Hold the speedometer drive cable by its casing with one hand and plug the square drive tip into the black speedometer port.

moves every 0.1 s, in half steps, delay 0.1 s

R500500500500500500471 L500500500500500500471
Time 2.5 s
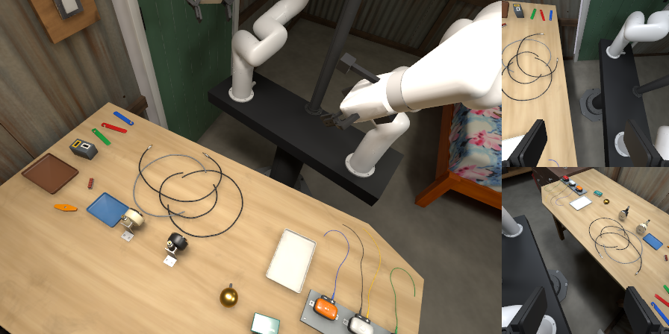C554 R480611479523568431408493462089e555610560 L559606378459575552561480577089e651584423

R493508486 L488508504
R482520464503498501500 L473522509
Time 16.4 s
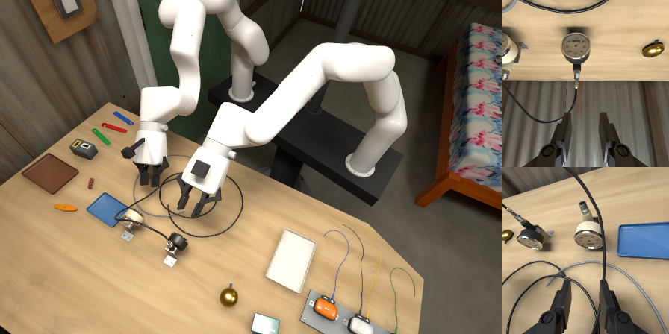C554 R434686371497564423409531529035e476600490 L474659336462557427589501454035e583604426

R486416565 L562430507
R482416567 L557438503
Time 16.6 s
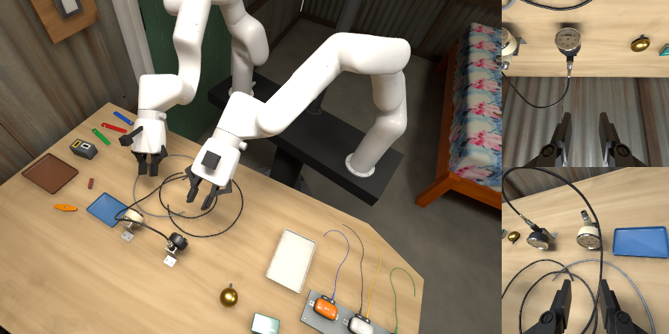C554 R433678377497564423409531529035e480595495 L480652337462557427589500454035e590598428

R483434555 L544454498
R487454545 L529468499
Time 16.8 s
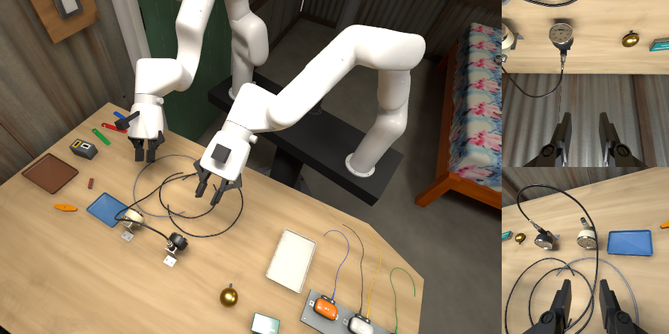C554 R431670384497564423409531529035e485590502 L486646337462557427589500455035e597593428

R492474524 L515482499
hold
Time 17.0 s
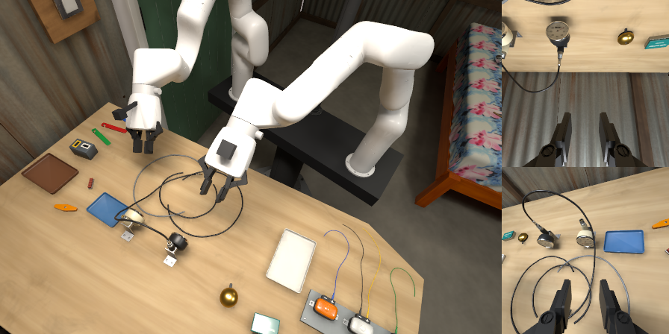C554 R430666388497564423409531529035e489588506 L488643337463557427589500455035e601591427

hold
hold
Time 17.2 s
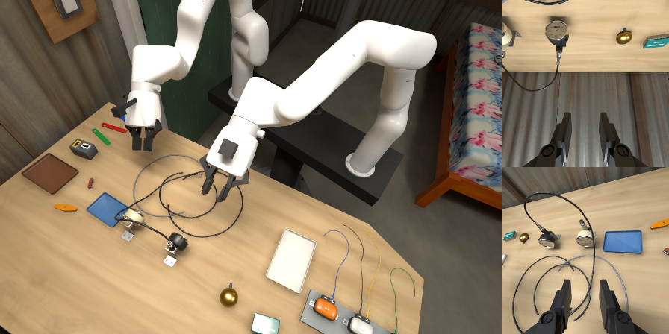C554 R430665388498564423409531529035e490587507 L489642337463557427589500455035e602591427

hold
hold
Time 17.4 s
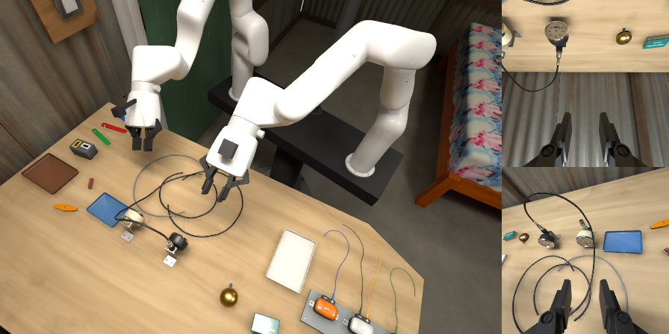C554 R430665388498564423409531529035e489587507 L489643337463557427589500455035e602591427

R500500500
hold
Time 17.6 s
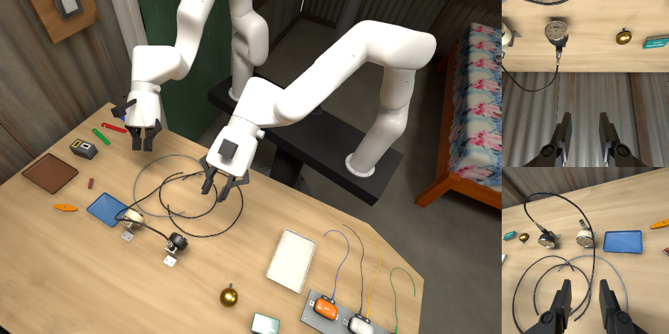C554 R430665388498564423409531529035e489587507 L489643337463557427589500455035e602591427

hold
hold
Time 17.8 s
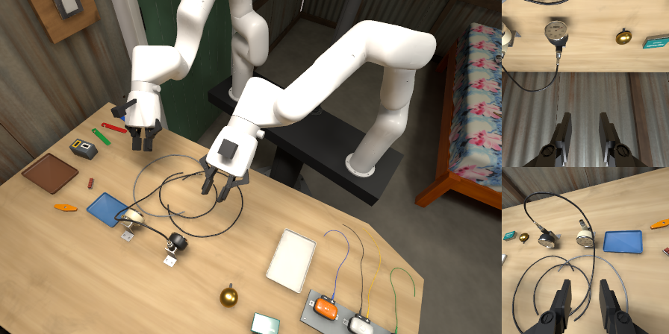C554 R430665388498564423409531529035e489587507 L489643337463557427589500455035e602591427

hold
hold
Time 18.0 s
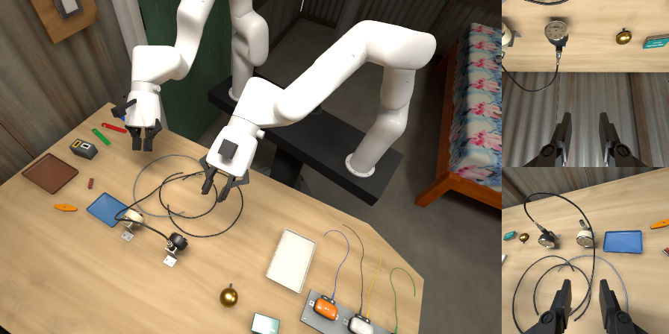C554 R430665388498564423409531529035e489587507 L489643337463557427589500455035e602591427

done
